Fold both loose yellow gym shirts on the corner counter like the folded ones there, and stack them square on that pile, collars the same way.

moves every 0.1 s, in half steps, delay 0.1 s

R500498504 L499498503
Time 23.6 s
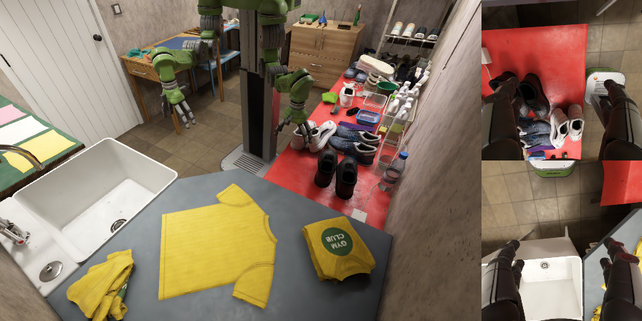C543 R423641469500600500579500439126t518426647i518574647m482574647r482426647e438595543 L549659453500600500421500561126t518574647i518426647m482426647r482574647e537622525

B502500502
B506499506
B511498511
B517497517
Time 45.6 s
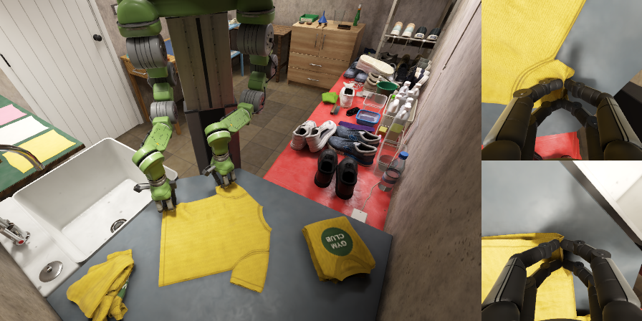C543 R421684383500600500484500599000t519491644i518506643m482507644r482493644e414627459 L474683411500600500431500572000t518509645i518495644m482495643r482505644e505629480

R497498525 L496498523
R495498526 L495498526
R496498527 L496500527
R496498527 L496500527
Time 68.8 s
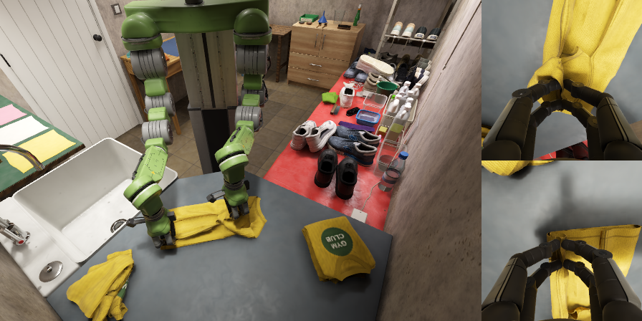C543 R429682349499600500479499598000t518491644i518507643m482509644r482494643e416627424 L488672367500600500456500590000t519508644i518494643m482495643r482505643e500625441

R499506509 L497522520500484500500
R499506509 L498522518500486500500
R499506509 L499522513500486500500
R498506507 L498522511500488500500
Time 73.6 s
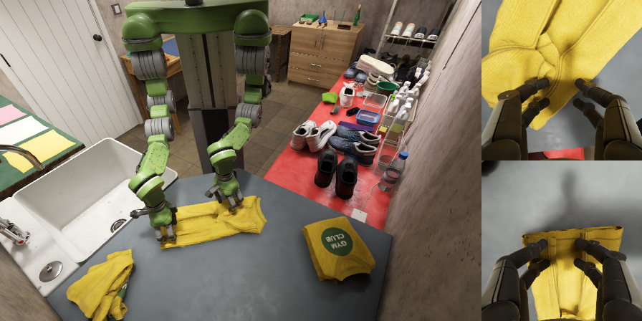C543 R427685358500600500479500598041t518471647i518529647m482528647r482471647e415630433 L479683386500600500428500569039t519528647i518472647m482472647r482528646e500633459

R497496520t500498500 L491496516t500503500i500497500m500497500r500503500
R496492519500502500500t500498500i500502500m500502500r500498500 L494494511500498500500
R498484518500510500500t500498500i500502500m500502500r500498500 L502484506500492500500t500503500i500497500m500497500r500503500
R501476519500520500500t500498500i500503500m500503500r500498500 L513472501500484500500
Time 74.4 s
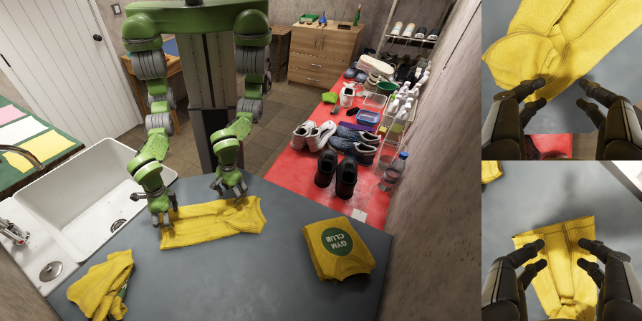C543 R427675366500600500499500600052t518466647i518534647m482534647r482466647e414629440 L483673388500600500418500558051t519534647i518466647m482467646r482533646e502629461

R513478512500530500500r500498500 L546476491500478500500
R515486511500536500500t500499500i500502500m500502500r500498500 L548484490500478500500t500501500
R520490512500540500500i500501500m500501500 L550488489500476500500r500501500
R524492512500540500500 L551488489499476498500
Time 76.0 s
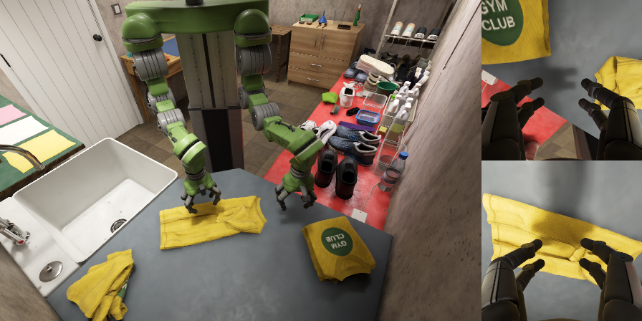C543 R460669375499600501590501544059t518462647i518537646m482537647r482463646e426627441 L540665370499600501400499490059t519538647i518463647m482463646r482537646e518624441

R497498503
hold
hold
hold
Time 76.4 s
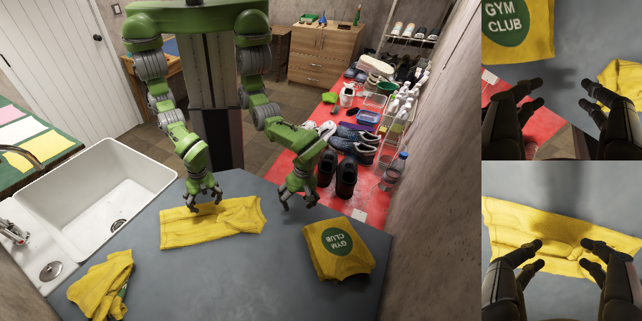C543 R459669376500600500590500544059t518462647i518537646m482537647r482463646e426627441 L539664370500600500401500490059t519538647i518463647m482463646r482537646e517624441

hold
L498500501
hold
hold
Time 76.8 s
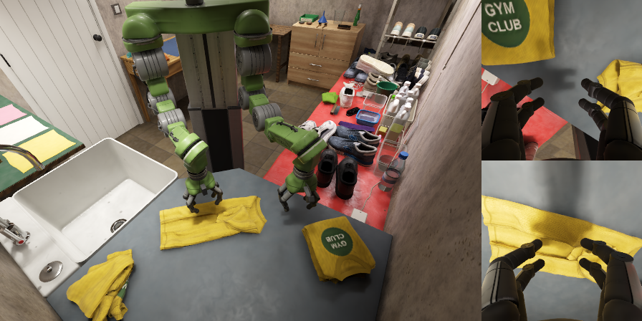C543 R460669375500600500590500544059t518462647i518537646m482537647r482463646e426627441 L540665370500600500401500490059t519538647i518463647m482463646r482537646e517624441

R530498512500504500500 L501498502
R564500520500508500500t500501500i500499500m500499500r500501500 L504498500
R578500523500508500500 L509496501500502500500
R575502522500508500500 L511496500
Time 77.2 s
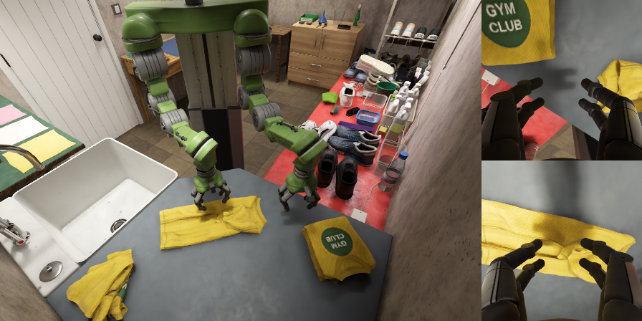C543 R468669378499600501591500540058t518463647i518537646m482537647r482463646e429627441 L540665370500600500400500490059t519538647i518463647m482463646r482537646e518624441

R568502521499508498500t500501500 L512496498500502500500
R561504519499506498500 L510494498499502498500
R559504518499508498500t500504499i500494499m500494499r500506499 L511492500499504498500
R557506519499508498500t500501500i500499500m500499500r500501500e529494497 L513492499
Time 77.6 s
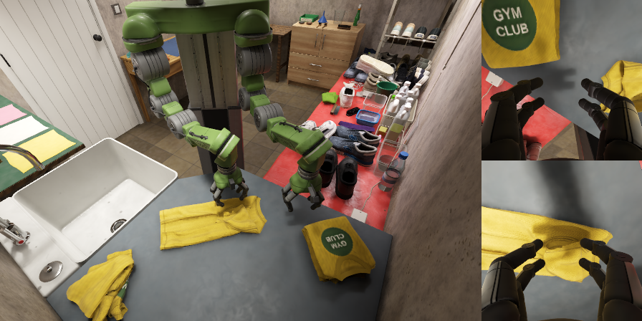C543 R484670382499600501594501535056t518464647i518536646m482536647r482463646e436628440 L543664369500600500400500492059t519538647i518463647m482463646r482537646e519623440

R552506518499508498500e529496497 L514494499500502500500e504494494
R547508516499508498500t500500501i500501500m500501500r500499500 L514496499500502500500t500499500i500501500m500501500r500499500e507486491
R543508516500508500500e514504497 L514496497500504500500e507490491
R540506515499508498500t500501500 L514492497
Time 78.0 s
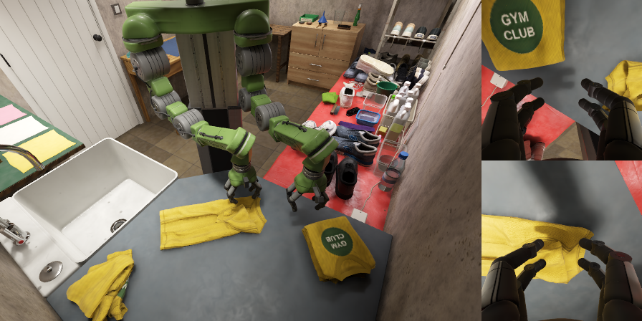C543 R495672385499600500596500529054t518465647i518535646m482535646r482465646e443628439 L547663368500600500400500494058t519537647i518463647m482463646r482537646e520622438

R535508512499508498500i500499500m500499500r500501500 L513494499500502500500
R530510512500508500500 L513494499
R526512511500506500500 L513494499499502498500
R525514510499504498500t500501499 L513494499499504498500t500499500i500502500m500502500r500498500e506486493
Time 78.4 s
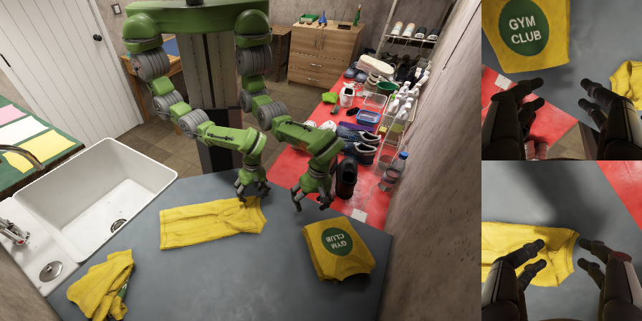C543 R503674388499600501597501523052t518466647i518534646m482534646r482466646e448628439 L550663368500600500400500496057t519537647i518463647m482463646r482537646e522620437

R523518508499504498500t500501499e506500500 L510494498i500501500m500501500r500499500e506488493
R518522508499504498500t500501500 L508496499
R514524508500504500500 L507496502500502500500
R511522506500504500500 L507494502
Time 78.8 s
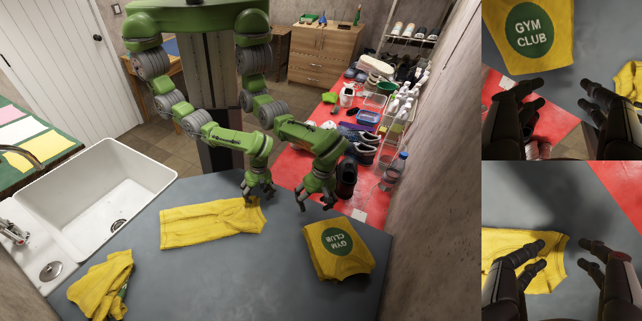C543 R508680389499600501598501520051t518467646i518534646m482534646r482466646e451629439 L553662367500600500400500498056t519536647i518464647m482464646r482536646e523618436

R506514504
Re501512502
hold
hold
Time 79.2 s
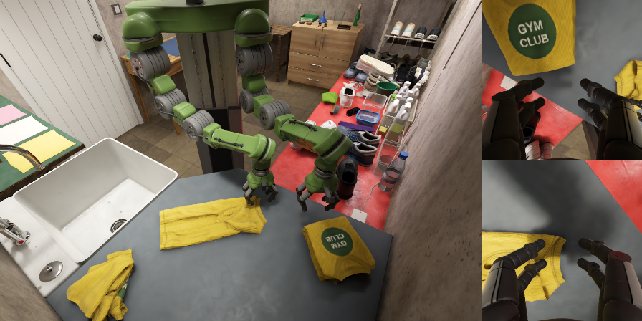C543 R509682390499600501598500519051t518467647i518534646m482534646r482466646e452630439 L554662367500600500400500498056t519536647i518464647m482464646r482536646e524618436

R497498503 L498498501
hold
R498502501
R498508501
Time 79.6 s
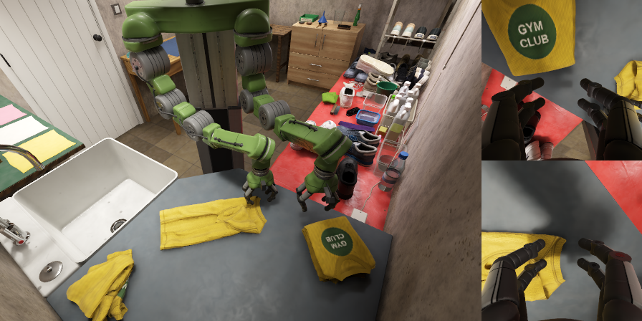C543 R509682390500600501598500519051t518467647i518534646m482534646r482466646e451630439 L554662367500600500400500498056t519536647i518464647m482464646r482536646e524618435

R498514501
R498518501
R500518500
R500516500
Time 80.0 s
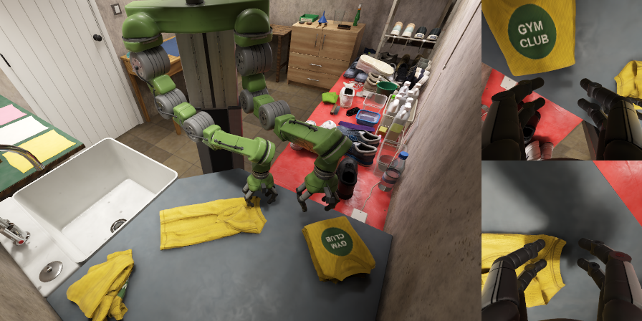C543 R509685389499600501598500519051t518467647i518534646m482534646r482466646e452631439 L554662367500600500400500498056t519536647i518464647m482464646r482536646e524618435

R498510501t500501500i500499500m500499500r500501500
R496508501t500508499i500490499m500490499r500510499
R494508500t500517496i500477494m500477494r500523494
R494508500499500498500t500526491i500465487m500465487r500535487
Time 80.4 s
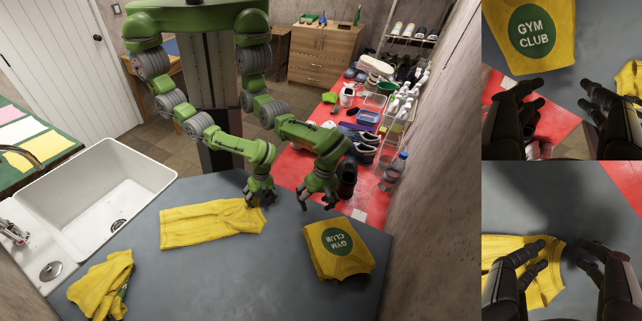C543 R509686389499600501598501519035t519473645i518524645m482524645r482476645e452631439 L554661367500600500400500498056t519536647i518464647m482464646r482536646e524618435

Rt500527491i500467486m500467486r500533486
R497502503t500515496i500484495m500484495r500516495
Rt500507499i500494499m500493498r500507499
R495498504t500498502i500503503m500503503r500497503
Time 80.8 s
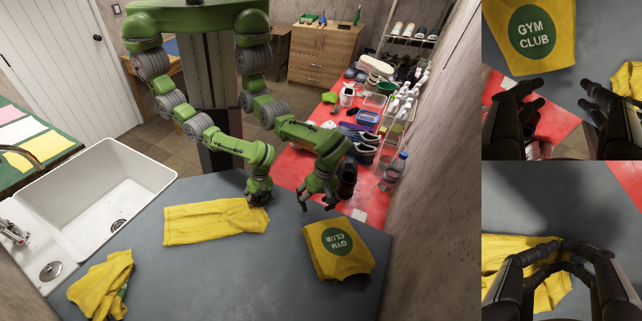C543 R509687389500600500598500519000t519489642i518505639m482506640r482494640e451632439 L554662367500600500400500498056t519536647i518464647m482464646r482536646e524618435

R494500502t500491504i500513506m500513506r500487506
Rt500489504i500517507m500516506r500484506
R494502502t500490505i500512505m500511504r500489504
R492504501t500491504r500495502
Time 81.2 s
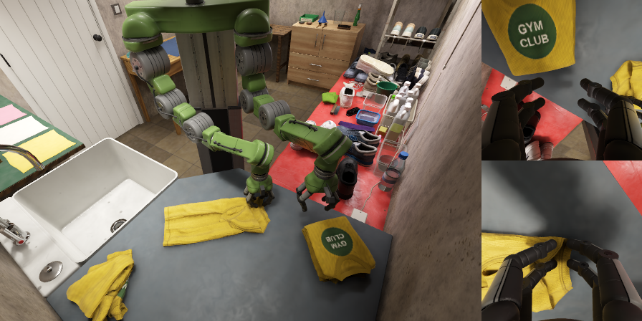C543 R509687389500600500598500519017t519484644i518517645m482518645r482482645e451632439 L554662367500600500400500498056t519536647i518464647m482464646r482536646e524618435

Rt500497502i500499500m500498500r500502500
Rt500503499i500491497m500489497r500510497
R493506503t500510497i500481493m500480493r500519493
R493506503t500516493i500474488m500473487r500526488
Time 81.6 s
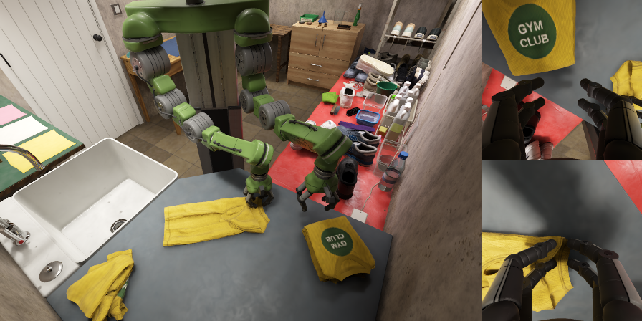C543 R508687388500600500598500519011t519486644i518513644m482514645r482487644e451632439 L554662367500600500400500498056t519536647i518464647m482464646r482536646e524618435

R494504502t500518491i500474486m500474485r500526486
Rt500515494i500480490m500480490r500519490
R496502501t500517492i500477487m500478487r500521488
Ri500476487m500477487r500522488
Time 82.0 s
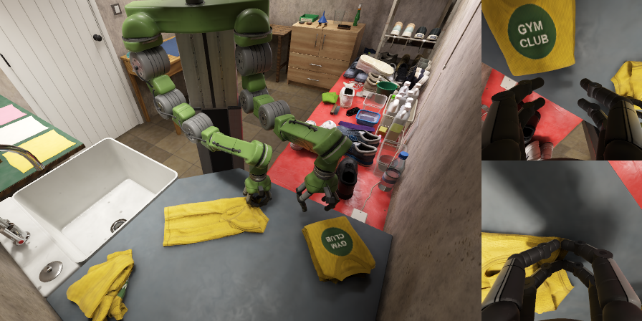C543 R507687388500600501598500519000t519491643i518506642m482505642r482495642e450633439 L554662367500600500400500498056t519536647i518464647m482464646r482536646e524618435

R494504502t500520490i500473484m500474484r500525485
Ri500472483m500473483r500526484
R494504500t500520489
R492504501t500520489i500471482r500527483
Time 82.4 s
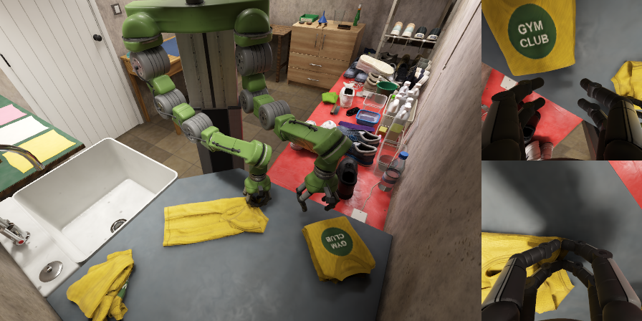C543 R507687388500600501598500519000t519492643i518507643m482505642r482495642e450633439 L554662367500600500400500498056t519536647i518464647m482464646r482536646e524618435

Rm500472483
hold
Rt500521489i500470482m500472482
hold
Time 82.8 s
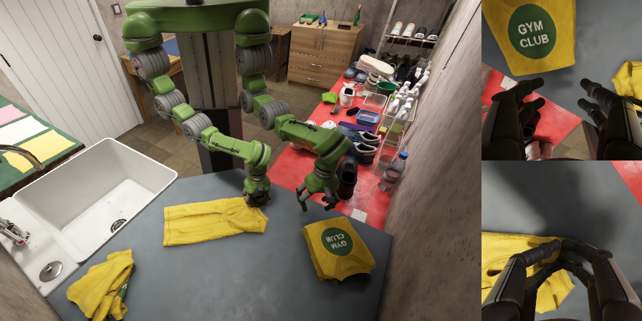C543 R507687388500600501598500519000t519492643i518507643m482505643r482495642e449633439 L554662367500600500400500498056t519536647i518464647m482464646r482536646e524618435

hold
Rt500521488m500472481r500528482
Ri500469481
hold
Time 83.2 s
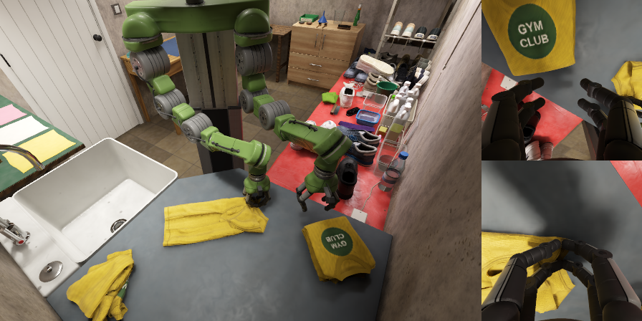C543 R507687388500600501598500519000t519492644i518507643m482505643r482496642e449633439 L554662367500600500400500498056t519536647i518464647m482464646r482536646e524618435

R496504501499500498500 L493498503
R494502502502500493500m500471481 L486498503500502500500
R494500502501500487500 L479500502499502503500
R494498502502500484500 L475502501499502503500
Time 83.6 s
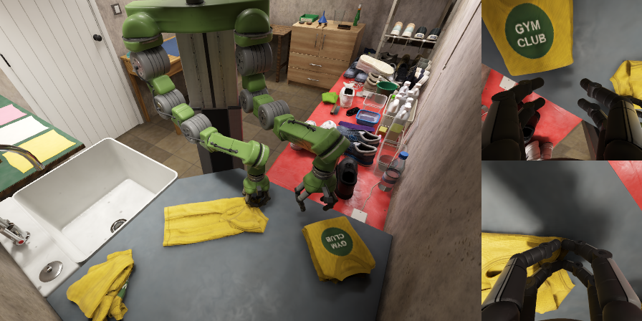C543 R507687388505600501598495519000t519492644i518507643m482505643r482496642e447635440 L551662367499600500400499499056t519536647i518464647m482464646r482536646e523618436

R494494502504500481500 L471504503499504503500
R496492501503500480500 L468506502
R496492501502500478500 L466506500499502503500t500499500
R496490501504500477500 L466506500500502504500
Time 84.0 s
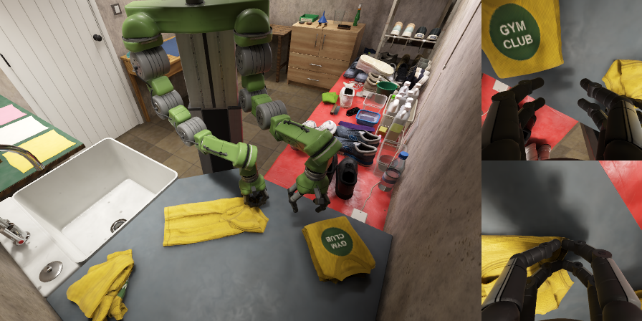C543 R506685388517598504597482518000t519492644i518507643m482505643r482495642e443638441 L546663367498600499400498501056t519536647i518464647m482464646r482536646e521619437

R496490501504500477500 L464508501500504504500
R496490501504500477500 L461508500
R496492501505500479500 L456510498501502502500i500501500m500501500r500499500
R496492501503500480500 L449514496501502502500
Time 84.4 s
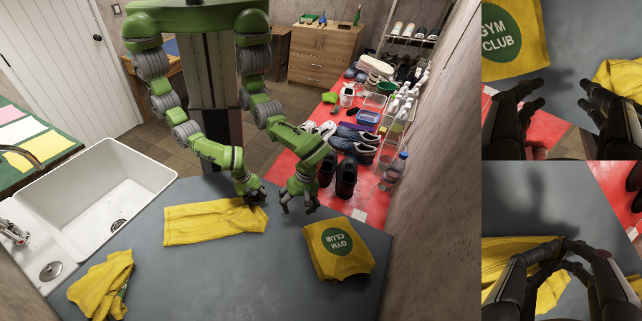C543 R507684388534594507592466517000t519492644i518507643m482505643r482495642e438642442 L538665366496600499400496503055t519535647i518464647m482464646r482536646e518620438

R496494501504500481500e486508503 L441520497e480518504
R497494503502500484500 L432524496499502503500e477522502
R496494501502500489500 L431526494499504503500t500497500i500503500m500503500r500497500
Rt500522488 L434528496t500499500i500501500m500501500r500499500
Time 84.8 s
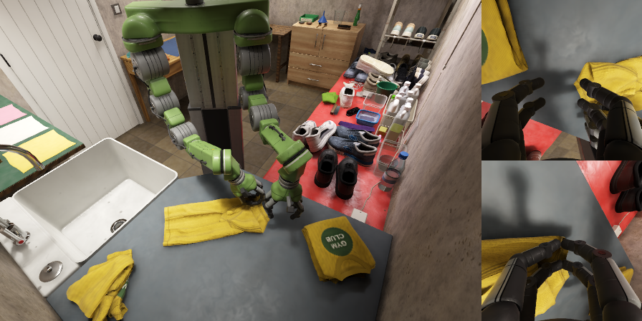C543 R506682388545589509587454516000t519492644i518507643m482505643r482495642e433645443 L525670365494600500400494505054t519535647i518465647m482465646r482535646e514623439

L441528497501502502500
R499500503i500469480 L454528498501502502500
L468522500
L481518501
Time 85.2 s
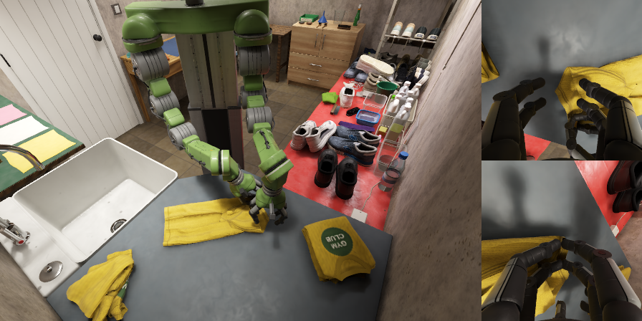C543 R507682388546588509587453516000t519492644i518507644m482505643r482495642e433645443 L513677364494600500400494506052t519534647i518466647m482466647r482534646e510626439

L487516501500502500500
L492516501
L496510501500500500500
hold
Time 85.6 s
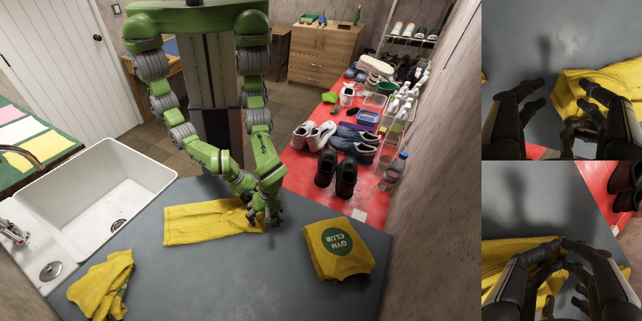C543 R506682388546588509587453516000t519492644i518507644m482505643r482495642e433645443 L511680363494600501400494507052t519534647i518466647m482466647r482534646e509628439

L499500503
hold
hold
hold
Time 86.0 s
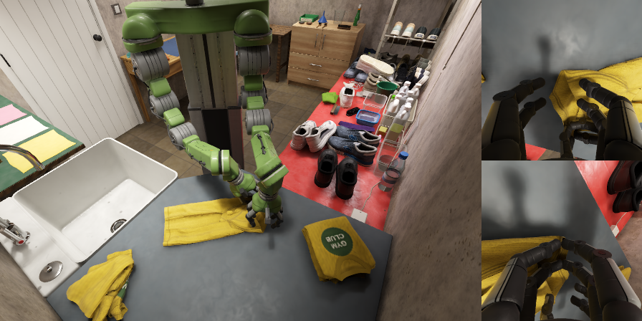C543 R506682388546588509587453516000t519492644i518507644m482505643r482495642e433645443 L511681363494600501400494507052t519534647i518466647m482466647r482534646e509628439

hold
L497496503
hold
hold
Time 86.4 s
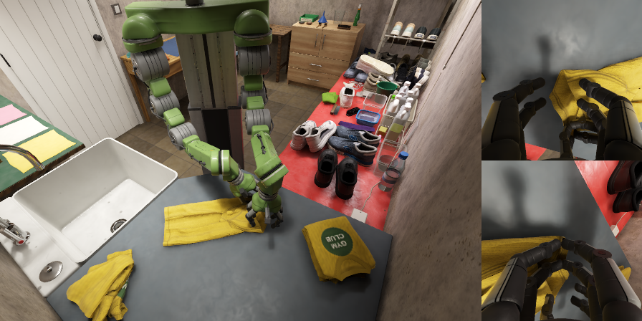C543 R506682388546588509587453516000t519492644i518507644m482505643r482495642e433645443 L511680364494600501400494507052t519534647i518466647m482466647r482534646e509628440

hold
L501506502
L503514501
L503520501499500498500
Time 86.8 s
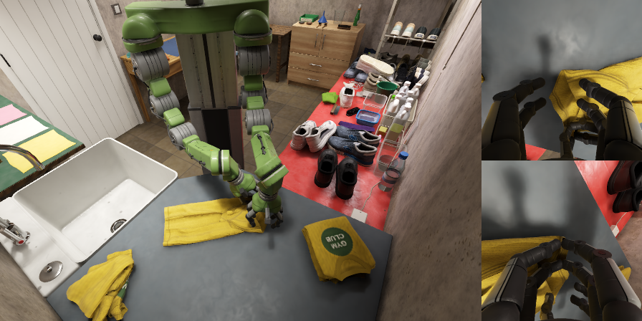C543 R506682388546588509587453516000t519492644i518507644m482505643r482495642e433645443 L512681364494600501400494507052t519534647i518466647m482466647r482534646e509628440

L503522501
L501520502499500498500
L501516502
L500508500499500498500
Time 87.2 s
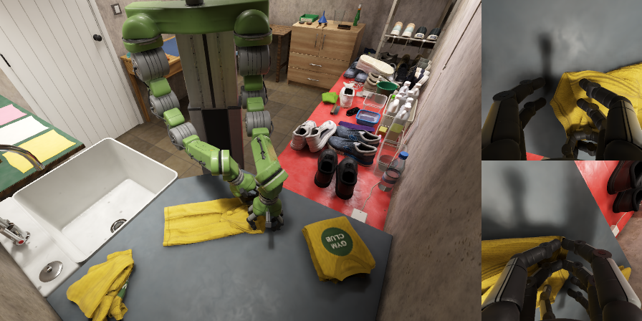C543 R506682388546588509587453516000t519492644i518507644m482505643r482495642e433645443 L512686363495600501400495507052t519534647i518466647m482466647r482534646e509630440

hold
L499504503
Lt500497500i500502500m500502500r500498500
Lt500494499i500508499m500508499r500492499
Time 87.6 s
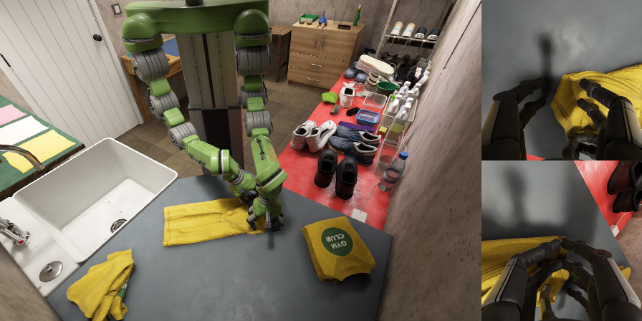C543 R506682388546588509587453516000t519492644i518507644m482505643r482495642e433645443 L512686363495600500400495507052t519535647i518466647m482466646r482534646e509631440

Lt500489498i500516497m500516497r500484497
L497502503t500485497i500521495m500521495r500479495
Li500514496m500514496r500485496
L499502503t500493499i500506499m500506499r500493499
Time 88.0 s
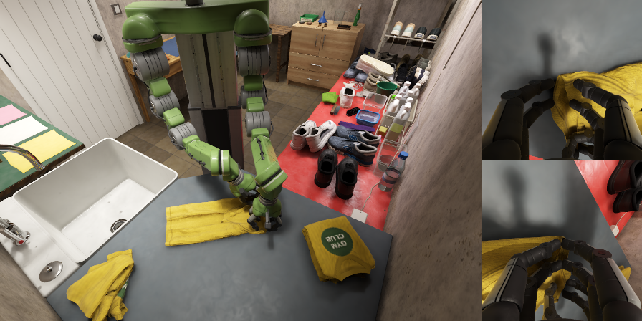C543 R506682388546588509587453516000t519492644i518507644m482505643r482495642e433645443 L512687363495600500400495507022t519522644i518484643m482484643r482518643e509631440

Li500500501m500500501r500499501
Rt500522487 L497500503t500501501i500496502m500496502r500503502
Lt500505502i500491503m500491503r500508503
Lt500508502i500488503m500488503r500512503
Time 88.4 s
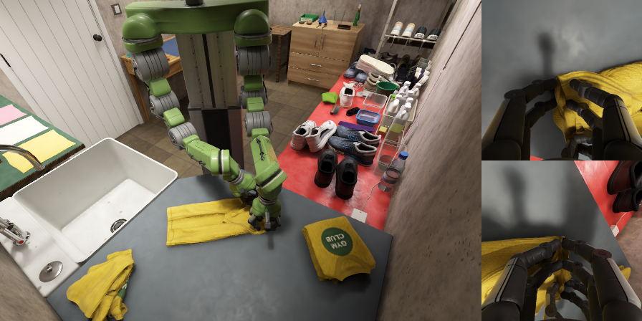C543 R506682388546588509587453516000t519492644i518507644m482505643r482495642e433645443 L512687363495600500400495507021t519520645i518483644m482483644r482517644e509631440

Lt500508502i500490502m500490502r500511502
L496502501t500508502m500494501r500510502
Lt500504502i500499501m500499501r500506502
Lt500499500i500504499m500504499r500498500
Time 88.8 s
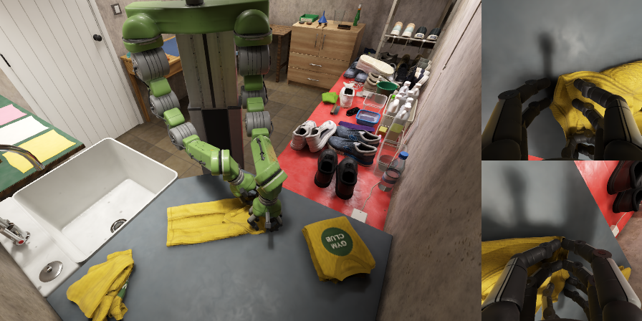C543 R507682388546588509587453516000t519492644i518507644m482505643r482495642e433645443 L512687363495600500400495507036t519526646i518474646m482474646r482526646e509631440

Lt500494499i500510498m500510498r500490498
L494504502t500491497i500514496m500514496r500485496
Lt500490497i500513496m500513496r500486496
Lt500491498i500510497m500510497r500489497
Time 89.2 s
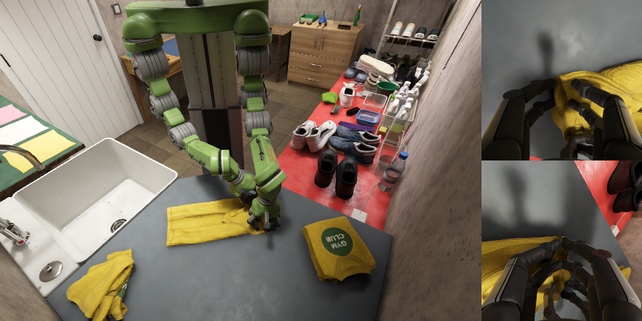C543 R506682388546588509587453516000t519492644i518507644m482505643r482495642e433645443 L511687363495600500400495507015t519518644i518487643m482487643r482514643e509631440

Lm500505499
L497500503t500497500i500502500m500502500r500497500
Lt500498501i500500501m500500501r500499501
Lt500499501i500499502m500500502
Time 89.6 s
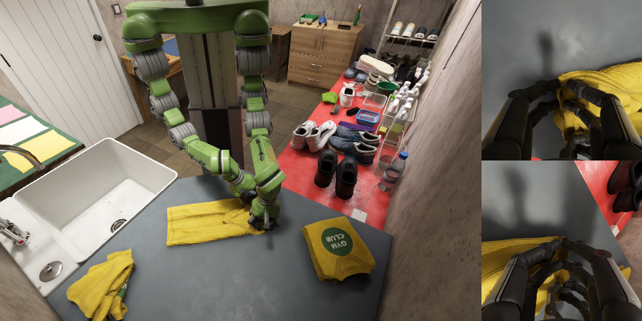C543 R506682388546588509587453516000t519492644i518507644m482505643r482495642e433645443 L511687363495600500400495507006t519513644i518491642m482490643r482510643e509631440

L497500503t500498501i500501501m500502501r500498501
L497502503t500494498i500508498m500508498r500493498
L496502501t500495499i500506498m500506498r500495499
Li500505499m500506498r500495499
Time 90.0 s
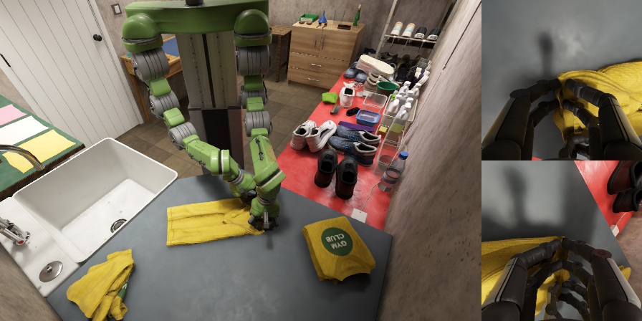C543 R506682388546588509587453516000t519492644i518507644m482505643r482495642e433645443 L511687363495600500400495507002t519511644i518493643m482491644r482508643e509631440

L497502503
Lt500495499i500507498m500508498r500493498
L496504501t500490496i500513494m500514494r500486494
Lt500487494i500517491m500518491r500482491
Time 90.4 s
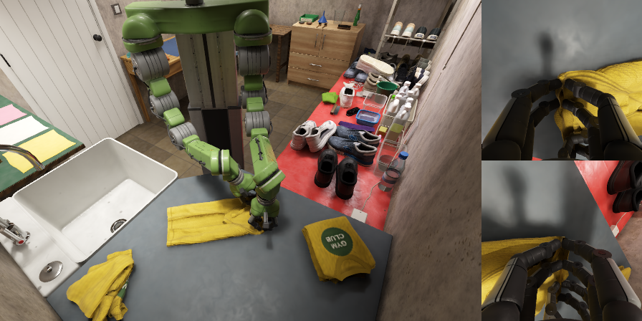C543 R506682388546588509587453516000t519492644i518507644m482505643r482495642e433645443 L511687363495600500400495507001t519511645i518493644m482491644r482508644e508631440

L495504504t500482491i500524486m500525485r500476486
Lt500479489i500527483m500529482r500472483
L496504501t500478488i500530481m500531480r500470481
Lt500477487i500531480m500532479r500469480
